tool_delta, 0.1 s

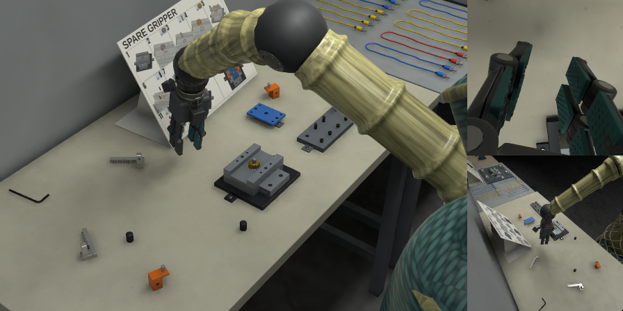R -111 1074 1387, -11 99 10, 87 5 50, 37. Base. Camera 1164, 0 63 78, 100 0 0

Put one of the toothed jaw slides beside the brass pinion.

R537461512496493527500 B500500500
